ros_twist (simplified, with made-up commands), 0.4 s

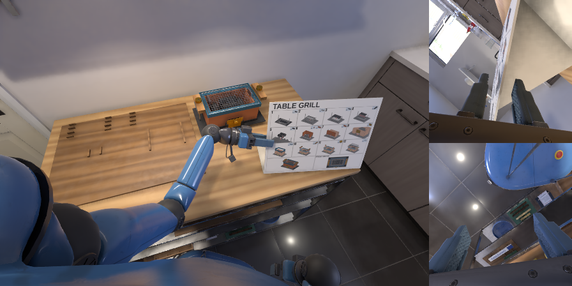R 175 -214 839, 0 0 -100, 0 100 0, 94. L 583 -82 994, 20 -97 -15, 83 25 -50, 36. Base. Camera 101 17 1589, 57 14 -81, 24 -97 0

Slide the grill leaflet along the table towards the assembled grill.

right_twist: {linear: {x: 0.000, y: 0.000, z: 0.000}, angular: {x: 0.00, y: 0.00, z: 0.00}}
right_gripper: {position: 0.094}
left_twist: {linear: {x: 0.000, y: 0.000, z: 0.000}, angular: {x: 0.00, y: 0.00, z: 0.00}}
left_gripper: {position: 0.000}
cmd_vel: {linear: {x: 0.000, y: 0.000}, angular: {z: 0.000}}
